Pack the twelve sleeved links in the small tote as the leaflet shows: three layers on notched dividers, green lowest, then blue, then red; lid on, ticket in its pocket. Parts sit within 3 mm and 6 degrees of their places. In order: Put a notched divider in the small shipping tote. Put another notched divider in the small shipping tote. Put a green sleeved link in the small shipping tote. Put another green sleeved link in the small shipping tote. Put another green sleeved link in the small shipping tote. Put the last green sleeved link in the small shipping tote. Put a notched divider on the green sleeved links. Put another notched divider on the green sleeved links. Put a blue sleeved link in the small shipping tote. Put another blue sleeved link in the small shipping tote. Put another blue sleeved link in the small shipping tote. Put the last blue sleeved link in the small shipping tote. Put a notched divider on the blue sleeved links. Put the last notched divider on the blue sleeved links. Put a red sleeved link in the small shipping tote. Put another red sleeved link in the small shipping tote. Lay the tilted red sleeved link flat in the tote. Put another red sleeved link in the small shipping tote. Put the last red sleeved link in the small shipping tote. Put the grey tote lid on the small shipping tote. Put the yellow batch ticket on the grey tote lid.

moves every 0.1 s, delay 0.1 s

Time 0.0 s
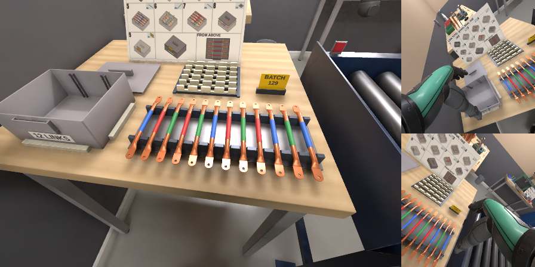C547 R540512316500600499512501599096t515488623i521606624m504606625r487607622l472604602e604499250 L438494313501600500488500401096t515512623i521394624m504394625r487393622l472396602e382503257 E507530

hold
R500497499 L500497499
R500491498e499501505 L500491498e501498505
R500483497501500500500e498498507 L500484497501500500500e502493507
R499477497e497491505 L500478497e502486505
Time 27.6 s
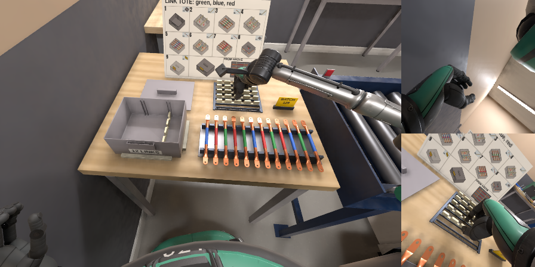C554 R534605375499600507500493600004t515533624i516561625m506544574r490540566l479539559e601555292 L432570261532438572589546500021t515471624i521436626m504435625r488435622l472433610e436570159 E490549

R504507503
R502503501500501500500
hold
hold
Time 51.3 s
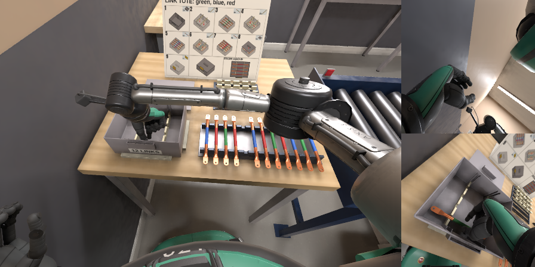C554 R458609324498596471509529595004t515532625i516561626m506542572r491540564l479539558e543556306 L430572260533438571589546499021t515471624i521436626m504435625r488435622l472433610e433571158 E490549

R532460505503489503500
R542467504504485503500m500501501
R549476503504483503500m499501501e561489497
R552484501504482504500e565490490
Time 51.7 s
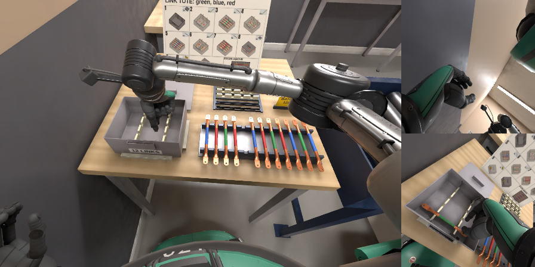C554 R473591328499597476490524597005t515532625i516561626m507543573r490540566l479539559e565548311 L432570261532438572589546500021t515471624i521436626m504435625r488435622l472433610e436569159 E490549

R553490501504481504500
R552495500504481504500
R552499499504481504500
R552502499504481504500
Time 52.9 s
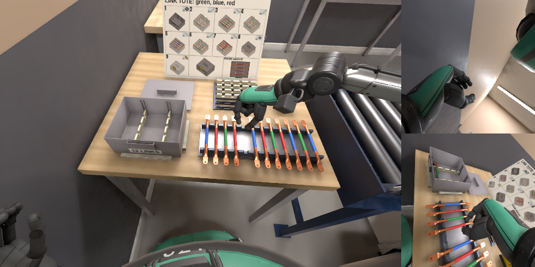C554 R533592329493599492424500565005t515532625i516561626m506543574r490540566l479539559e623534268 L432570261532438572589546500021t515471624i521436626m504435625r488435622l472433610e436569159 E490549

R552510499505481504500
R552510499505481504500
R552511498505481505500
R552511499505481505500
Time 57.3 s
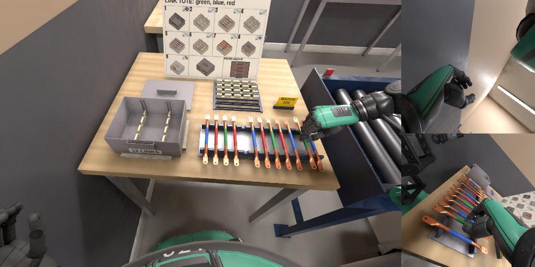C554 R583608328479598500402479505000t515537624i516557625m507544566r490541558l479538554e626530257 L432570261532438572589546500021t515471624i521436626m504435625r488435622l472433610e436569159 E490549

Rl501499501
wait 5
R497495501500501500500
R493490501500503500500
R482485503501507500500
R471484505501511501500
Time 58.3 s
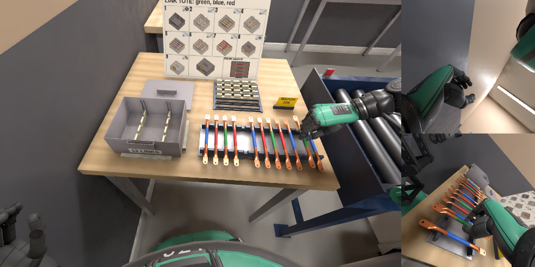C554 R580605329479598502403479509000t515537624i516557625m507544566r490541558l479538554e626528255 L432570261532438572589546500021t515471624i521436626m504435625r488435622l472433610e436569159 E490549

R458483508501515501500
R451484510501519501500e502498494
R446486510501520501500e500501498
R446488510502520501500
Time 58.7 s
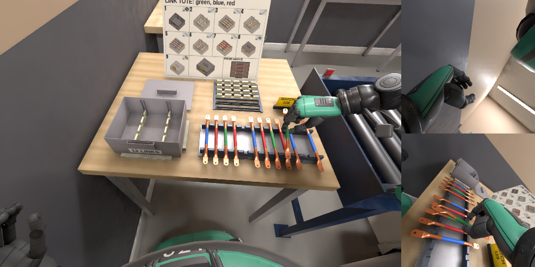C554 R561599332479598508408478532000t515537624i516557625m507544566r490541558l479538554e627527254 L432570261532438572589546500021t515471624i521436626m504435625r488435622l472433610e436569159 E490549

R450491509502519501500
R455491509502517501500
R458492508502516502500
R460493507501515502500
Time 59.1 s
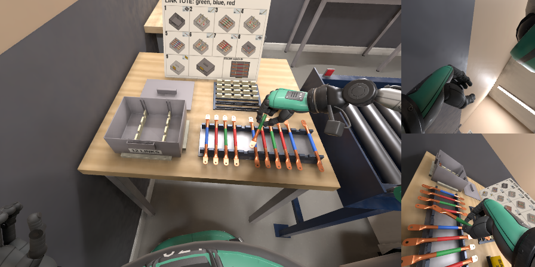C554 R542598333481597515419476553000t515537624i516557625m507544566r490541558l479538554e624531255 L430572260533438571589546499021t515471624i521436626m504435625r488435622l472433610e433571158 E490549

R461493507501514501500
R459493509502515501500
R452493510502518501500
R447492511502521501500e476531546
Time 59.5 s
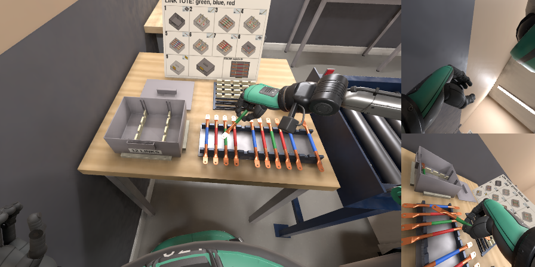C554 R528595336483597519430474566000t515537624i516557625m507544566r490541558l479538554e622536262 L430572260533438571589546499021t515471624i521436626m504435625r488435622l472433610e433571158 E490549

R445491512502522501500
R444491513502522501500
R444493512502522501500
R444494511502521501500
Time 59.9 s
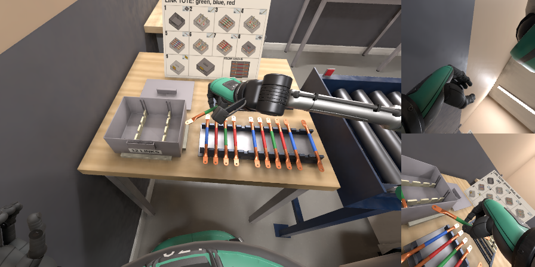C554 R503592341488596526455472585000t515537624i516557625m507544566r490541558l479538554e603554286 L430572260533438571589546499021t515471624i521436626m504435625r488435622l472433610e433571158 E490549

R445495510502521501500
R445496510501521501500e423521536
R444498510501522500500e419514529
R445500510502521500500e418508521
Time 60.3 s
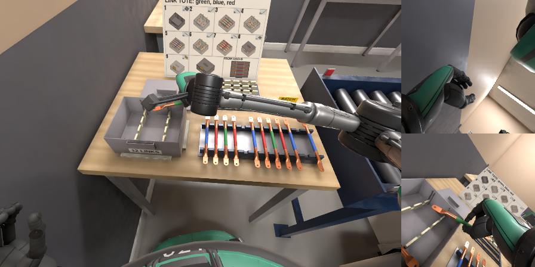C554 R481590346494595530482470594000t515537624i516557625m507544566r490541558l479538554e574563300 L430572260533438571589546499021t515471624i521436626m504435625r488435622l472433610e433571158 E490549

R447502509502520500500
R454506508501517500500
R463509507500514500500
R475512505500510500500
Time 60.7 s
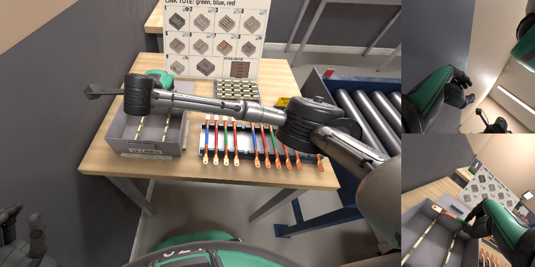C554 R463590351500595532504468595000t515537624i516557625m507544566r490541558l479538554e548564305 L432570261532438572589546500021t515471624i521436626m504435625r488435622l472433610e436569159 E490549

R486512503
R495510501501502499500
hold
hold
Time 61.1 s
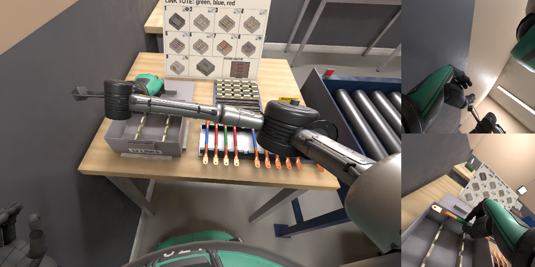C554 R460594352502595532508468594000t515537624i516557625m507544566r490541558l479538554e542564304 L432570261532438572589546500021t515471624i521436626m504435625r488435622l472433610e436569159 E490549

hold
R500504500
R501510499499501501500
R501520499e501505497
R500526500
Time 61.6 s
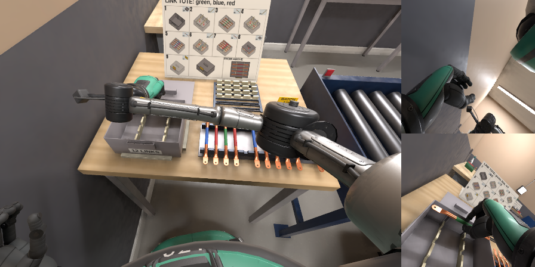C554 R460597351502595532509468594000t515537624i516557625m507544566r490541558l479538554e542566303 L432570261532438572589546500021t515471624i521436626m504435625r488435622l472433610e436569159 E490549

R500528500
R500526500
R500522500
R500517500
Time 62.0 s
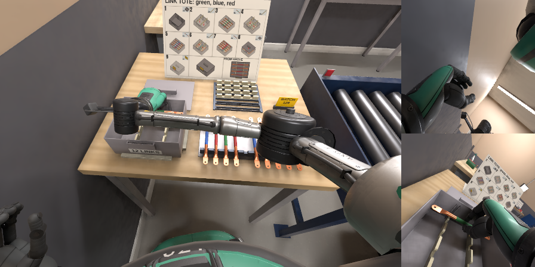C554 R460608351502595532509468594000t515537624i516557625m507544566r490541558l479538554e542569301 L432570261532438572589546500021t515471624i521436626m504435625r488435622l472433610e436570159 E490549

R500514499
R500511500
R500508500
R500505500
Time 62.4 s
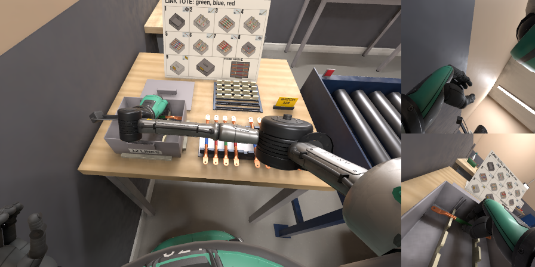C554 R460613351502595532509468594000t515537624i516557625m507544566r490541558l479538554e541571300 L432570261532438572589546500021t515471624i521436626m504435625r488435622l472433610e436570159 E490549

R500503500
hold
hold
Rt501504499i501496499
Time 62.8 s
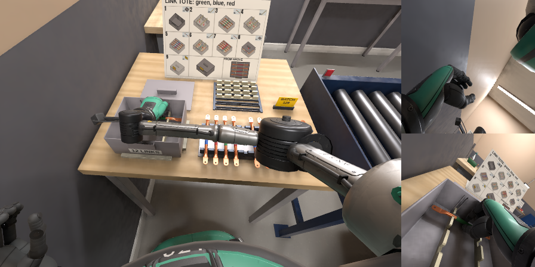C554 R460614351502595532509468594000t515537624i516557626m507544566r490541558l479538554e541571300 L432570261532438572589546500021t515471624i521436626m504435625r488435622l472433610e436570160 E490549

Rt500499500i500499500
Ri500501500
Rt500498500i500501500
Rt500498500i500502500
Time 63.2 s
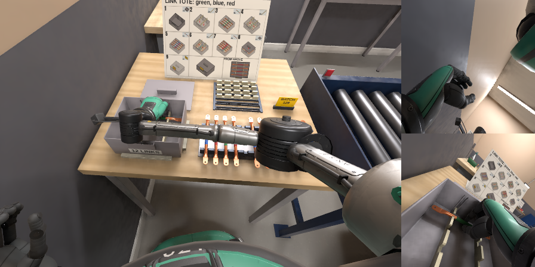C554 R460614351502595532509468594000t514536624i516559626m507544566r490541558l479538554e541571300 L432570261532438572589546500021t515471624i521436626m504435625r488435622l472433610e436570160 E490549

Rt500497500i499503500
hold
Ri500501500m500500502r500500502l500500501
Rm500500505l500500502
Rt501500500r500501504l500501504
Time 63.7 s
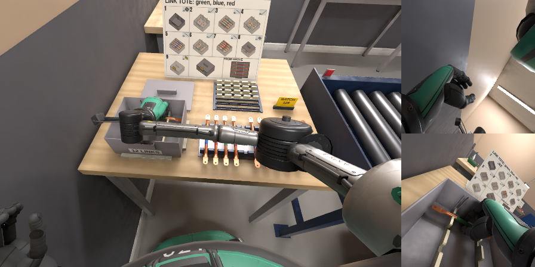C554 R460614351502595532509468594004t514533624i516561626m507544567r490540560l479538555e541571300 L432570261532438572589546500021t515471624i521436626m504435625r488435622l472433610e436570159 E490549

R500497499m500501504r500500504
R500492498m500500502l500500503
R501482497500499500500m500500502r500500502l500500502e503493506
R502471495500498500500m500500502r500500502e506489508
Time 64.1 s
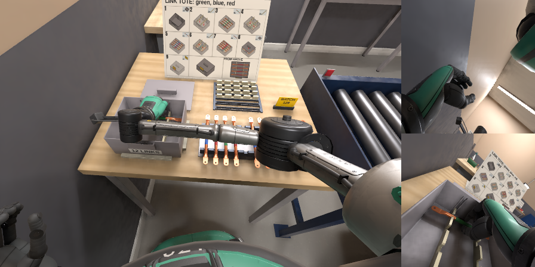C554 R460611351502595531509468594004t515533624i516561626m507544572r490541564l479539559e542570300 L432570261532438572589546500021t515471624i521436626m504435625r488435622l472433610e436570159 E490549

R507463492499494499500r500500502e515488510
R515461489498489498500m500500502e529488511
R523466489497484497500
R526475489497481497500
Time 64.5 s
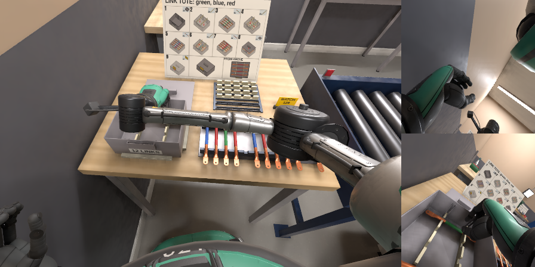C554 R464598348500595531498469595004t515533624i516561626m507544574r490541566l479539559e548567304 L432570261532438572589546500021t515471624i521436626m504435625r488435622l472433610e436570160 E490549

R527484491496480497500
R527491491496480497500
R527493492496480497500
R527496492496480497500
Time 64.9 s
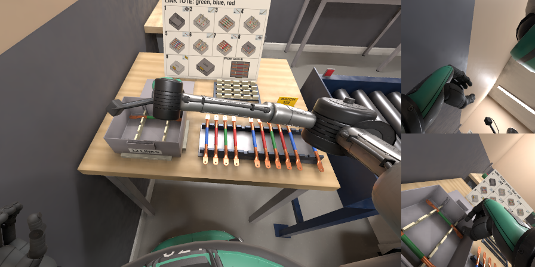C554 R475592343496597525468475591004t515533624i516561626m507544574r490541566l479539559e571562304 L432570261532438572589546500021t515471624i521436626m504435625r488435622l472433610e436569159 E490549

R527498493496480497500e545485490
R527500493496480497500e543484488
R526500493496480497500e540483487
R526502493496480497500
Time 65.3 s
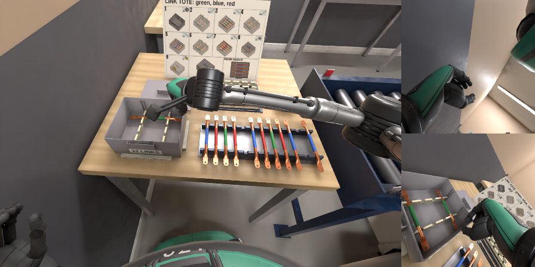C554 R486592340494598519443481580004t515533624i516561626m507544574r490541566l479539559e588557300 L432570261532438572589546500021t515471624i521436626m504435625r488435622l472433610e436570160 E490549

R526502494496480497500
R527503494496480497500
R527504494496480497500
R526505494496480497500
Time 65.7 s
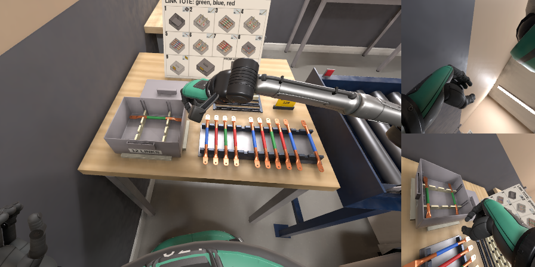C554 R497593337494599512422488562004t515533624i516561626m507544574r490541566l479539559e601550294 L432570261532438572589546500021t515471624i521436626m504435625r488435622l472433610e436570159 E490549

R526505494496480497500
R526505494496480497500
R526507494496480497500
R526509493496479497500
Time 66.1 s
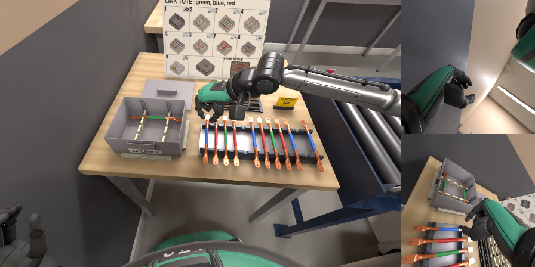C554 R507595335496600506408493538004t515533624i516561626m507544574r490541566l479539559e608546288 L432570261532438572589546500021t515471624i521436626m504435625r488435622l472433610e436570159 E490549

R525511493496480497500
R524512493496481497500
R521514494497484497500
R517516496497487498500
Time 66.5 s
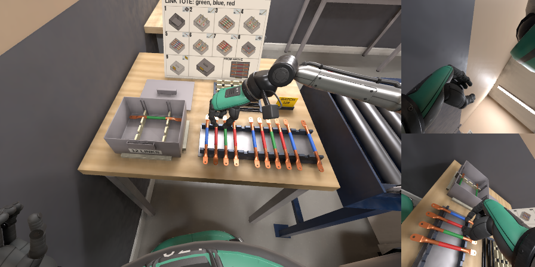C554 R517600332498600501401498514004t515533624i516561626m507544574r490541566l479539559e611545285 L432570261532438572589546500021t515471624i521436626m504435625r488435622l472433610e436570159 E490549

R512516497498490498500
R506513499
R502509499500498499500
hold
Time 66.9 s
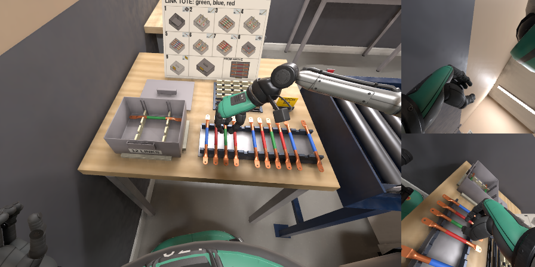C554 R520605331500600499400500505004t515533624i516561626m507544574r490541566l479539559e611546284 L432570261532438572589546500021t515471624i521436626m504435625r488435622l472433610e436570159 E490549

R500501500
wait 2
R501505500
R501510499
R501513499
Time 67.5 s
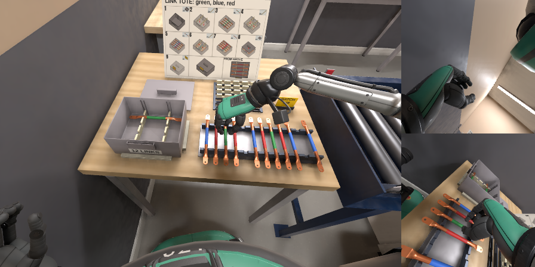C554 R520607331500600500400500505004t515533624i516561626m507544574r490541566l479539559e611547284 L432570261532438572589546500021t515471624i521436626m504435625r488435622l472433610e436570159 E490549

R500513500
R500511500
R500507500
hold
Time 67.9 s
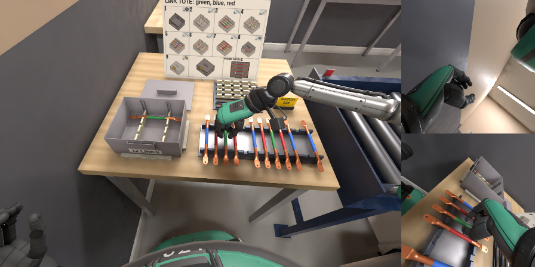C554 R520611331500600499400500505004t515533624i516561626m507544574r490541566l479539559e610548284 L432570261532438572589546500021t515471624i521436626m504435625r488435622l472433610e436570159 E490549

hold
hold
Rt500505500i500494500
R500500500
Rt500505500i501493500
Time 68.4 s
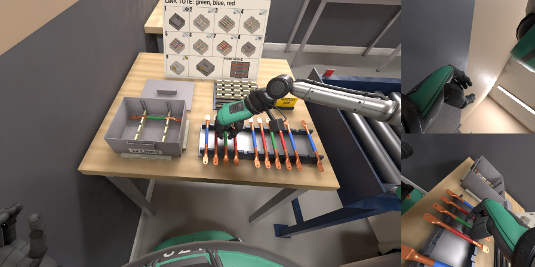C554 R520612331500600500400500505000t515535625i516558626m507544574r490541566l479539559e610548284 L432570261532438572589546500021t515471624i521436626m504435625r488435622l472433610e436570159 E490549

Rt500501500i501496499
Rt500505498i501492497m500500499r500500499l500500499
Rt501508497i502490496m500500497r500500497l501500497
R500497500t501509497i501491497
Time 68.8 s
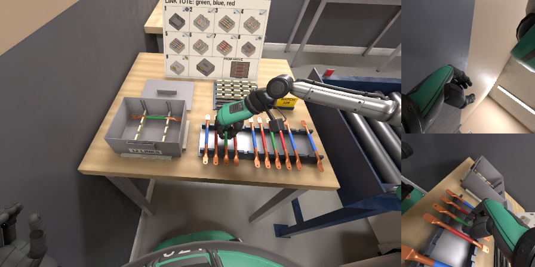C554 R520612331500600500400500505000t515536625i516556626m507544574r490541565l478539559e610548284 L432570261532438572589546500021t515471624i521436626m504435625r488435622l472433610e436570160 E490549

R500490500t501510497i502490497m500500497r500500497
R500488500m500500497r500500497l501500498
Rt501509498m500500497l500500498
R500498500m500500497r500500497l500500498
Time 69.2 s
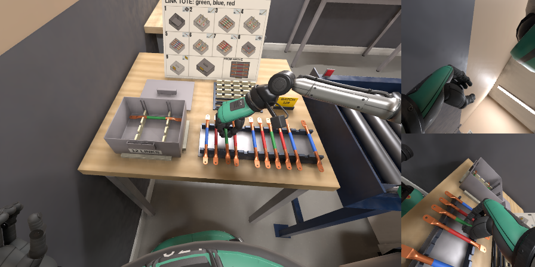C554 R520609331500600500400500505000t515536624i517556626m507544570r490540561l479539556e611547284 L432570261532438572589546500021t515471624i521436626m504435625r488435622l472433610e436570159 E490549

Rm500500497r500500497l500500498
hold
Rt501509497m500500497r500501498l501499500
hold
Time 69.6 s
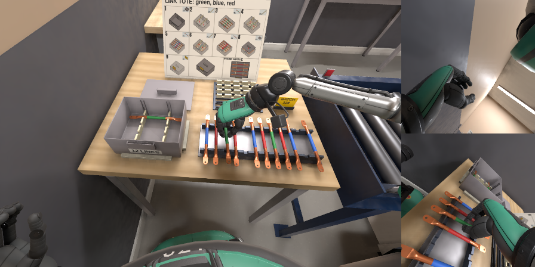C554 R520609331500600500400500505000t515536625i517556626m507544566r490540558l479539553e611547284 L432570261532438572589546500021t515471624i521436626m504435625r488435622l472433610e436570159 E490549

Rm500500499
hold
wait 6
R499495500e500495502
R498489500500501500500
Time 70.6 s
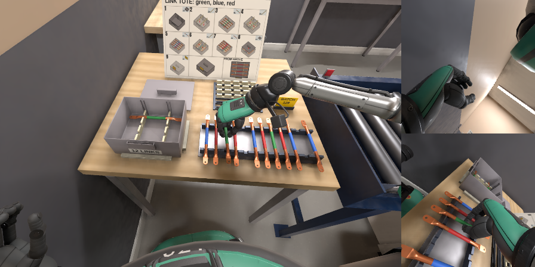C554 R520609331500600500400500505000t515536625i517556626m507544565r491541558l479538554e611547284 L432570261532438572589546500021t515471624i521436626m504435625r488435622l472433610e436570159 E490549

R494481500500505500500
R489476500500509500500
R482475501500514501500
R477478501500517501500
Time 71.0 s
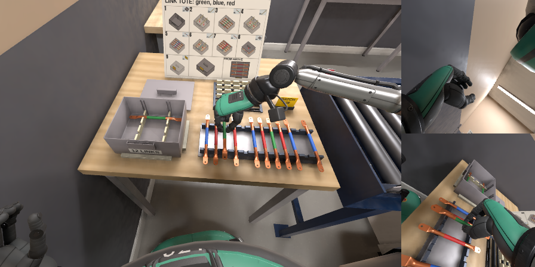C554 R516600331500600500401500516000t515536625i517556626m507544565r491541558l479538554e611544286 L432570261532438572589546500021t515471624i521436626m504435625r488435622l472433610e436569159 E490549

R475482501500519500500
R474486501501519500500
R474489501501520500500
R474490501501520500500
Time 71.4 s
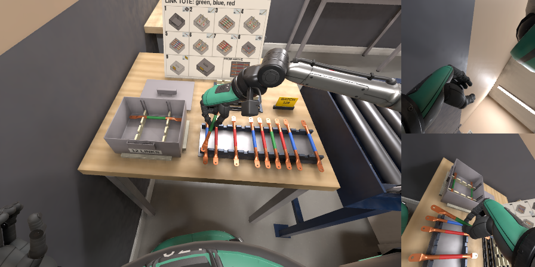C554 R506594332500600500409500541000t515536625i517556626m507544565r491541558l479538554e606545290 L432570261532438572589546500021t515471624i521436626m504435625r488435622l472433610e436570159 E490549

R474491501501520501500
R474492501501519501500
R475493501500520501500e476504519
R475493501501520500500
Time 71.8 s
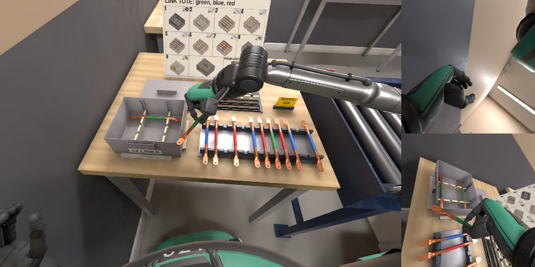C554 R496591332499600501423499564000t515536624i517556626m507544565r491541558l479538554e598547297 L432570261532438572589546500021t515471624i521436626m504435625r488435622l472433610e436570159 E490549

R474494501501520500500
R474495501501519500500
R474496502501519500500
R475496501501520500500
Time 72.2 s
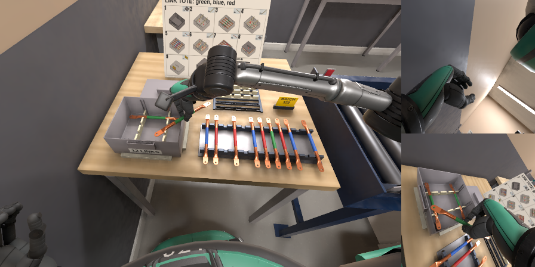C554 R486591331500600502442498581000t515536624i517556626m507544565r491541558l479538554e587550300 L430572260533438571589546499021t515471624i521436626m504435625r488435622l472433610e433571158 E490549

R474496501501520501500
R474497501501520501500
R474498501501519500500
R475498501500519500500e457499509
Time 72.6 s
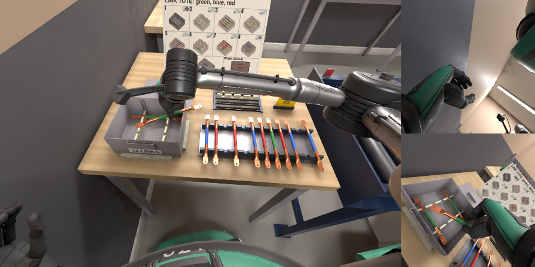C554 R474589331499600503470497595000t515536624i517556626m507544565r491541558l479538554e567554306 L430572260533438571589546499021t515471624i521436626m504435625r488435622l472433610e433571158 E490549

R475499501501519500500
R475501501501519500500
R476504500501518500500
R478506500500517500500
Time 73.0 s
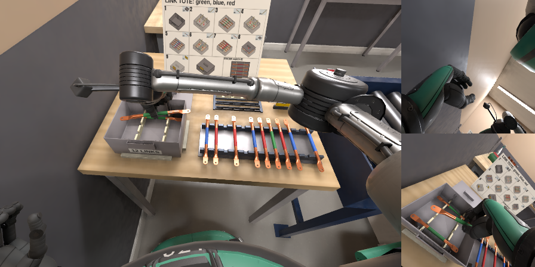C554 R465588333500600503494497600000t515536624i517556626m507544565r491541558l479538554e552552310 L432570261532438572589546500021t515471624i521436626m504435625r488435622l472433610e436569159 E490549

R482509501501514500500
R486511501501510500500
R492511501501506500500
R496509500500503500500
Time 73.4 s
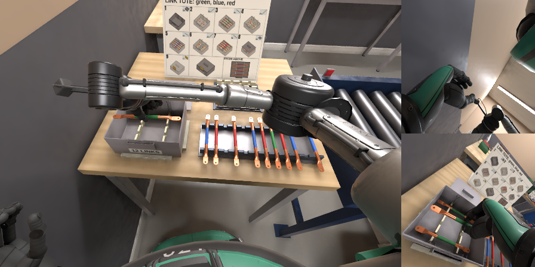C554 R459592333501600504509496599000t515536624i517556626m507544565r491541558l479538554e542554309 L432570261532438572589546500021t515471624i521436626m504435625r488435622l472433610e436569159 E490549

hold
R500502500
hold
hold
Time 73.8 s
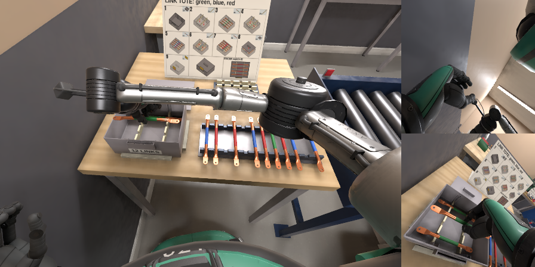C554 R459594333501600504510496599000t515536624i517556626m507544565r491541558l479538554e541555308 L432570261532438572589546500021t515471624i521436626m504435625r488435622l472433610e436569159 E490549

hold
R500504499
R500510499
R500519500
R500525501e502507497
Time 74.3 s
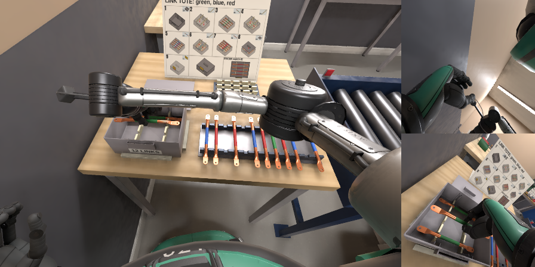C554 R459597333501600504510496599000t515536624i517556626m507544565r491541558l479538554e541556308 L432570261532438572589546500021t515471624i521436626m504435625r488435622l472433610e436569159 E490549

R500527500e502508497
R500525500e501508497
R500522500e501508497
R500517500
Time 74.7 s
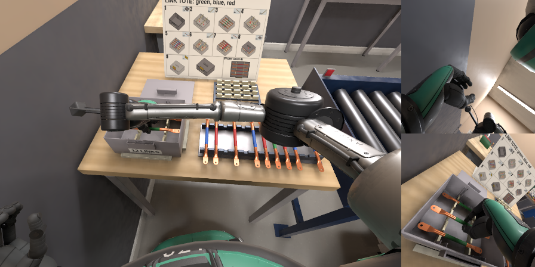C554 R458609332501600504512496599000t515536624i517556626m507544565r491541558l479538554e541561304 L430572260533438571589546499021t515471624i521436626m504435625r488435622l472433610e433571158 E490549

R500513499
R500511499
R500508500
R500505500
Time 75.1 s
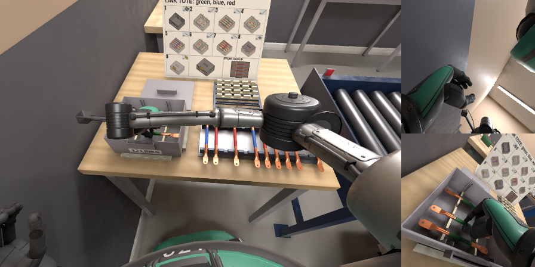C554 R458615332501600504512496599000t515536624i517556626m507544565r491541558l479538554e541563303 L430572260533438571589546499021t515471624i521436626m504435625r488435622l472433610e433571158 E490549

R500502500
hold
hold
Rt501504499i501495499
Rt500501500i500499500
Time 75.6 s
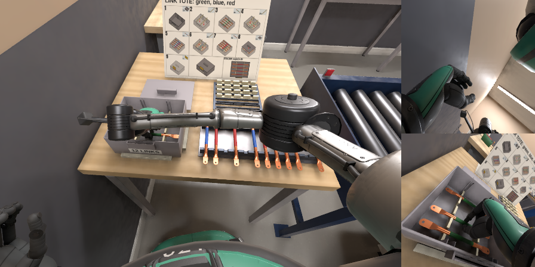C554 R459613333501600504510496599000t515536624i517556626m507544565r491541558l479538554e542562305 L432570261532438572589546500021t515471624i521436626m504435625r488435622l472433610e436569159 E490549

Rt500499500i500501500
Rt500498500i500501500
Rt500498500i500502500
Rt500497500i499503500
Rt500496500i499504500
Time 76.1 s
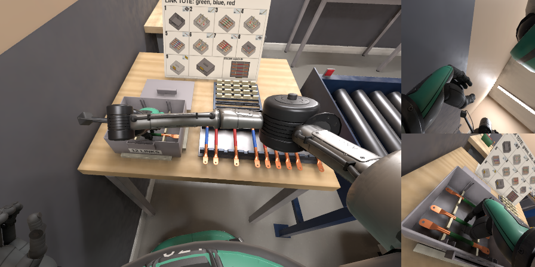C554 R458615332501600504512496599002t515534625i517558627m507544565r491541558l479538554e541563303 L430572260533438571589546499021t515471624i521436626m504435625r488435622l472433610e433571158 E490549

Rt500499500i499504499m500499503r500500502l500500502
Ri499502499m500498504r500500504l500500503
Rm500500507r500499503
R500497500
